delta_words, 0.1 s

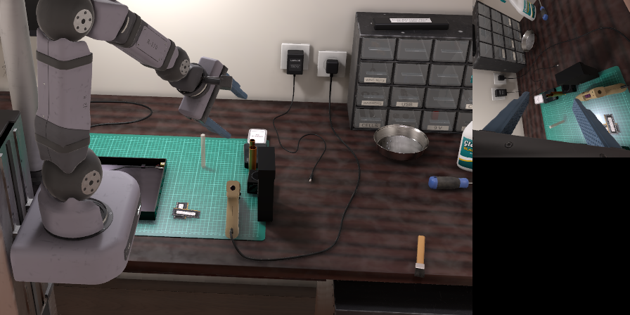R -1 887 1539, 44 72 54, -37 69 -62, 87. Camera 1175, 0 55 84, 100 -1 0

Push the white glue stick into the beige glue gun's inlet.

R left 19 down 26 away 31 tipaway 9 cw 10 tipleft 10 close 7
